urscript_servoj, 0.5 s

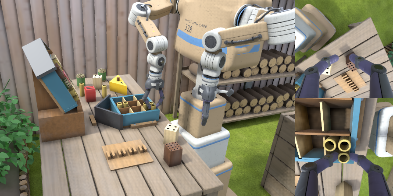R joints 86 -12 -120 84 -61 -3 17, 308 -16 85, 2 0 -100, -99 16 -2, 20, tips 0 -19 145, 0 18 146. L joints 108 54 -121 127 -70 -2 30, 301 334 190, 1 -1 -100, 64 77 0, 22, tips 0 20 146, 0 -19 147. Torso joints 610. Base. Camera 960 1008 715, -46 -77 -44, -87 50 4
servoj([1.5037, -0.2175, -2.0911, 1.4746, -1.0623, -0.0453, 0.2977]) # right
rq_move(214) # right
set_thumb([0.000, -0.019, 0.145]) # right
set_index([0.000, 0.018, 0.146]) # right
servoj([1.8769, 0.9364, -2.1191, 2.2119, -1.2163, -0.0432, 0.5224]) # left
rq_move(210) # left
set_thumb([0.000, 0.020, 0.146]) # left
set_index([0.000, -0.019, 0.147]) # left
set_torso([0.610])
set_base([0.000, 0.000, 0.0000])

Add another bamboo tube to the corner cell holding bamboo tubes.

servoj([1.5325, -0.2071, -2.0663, 1.5095, -1.0836, -0.0353, 0.3169]) # right
rq_move(180) # right
set_thumb([0.000, -0.029, 0.146]) # right
set_index([0.000, 0.028, 0.146]) # right
set_base([0.000, 0.000, -0.0002])
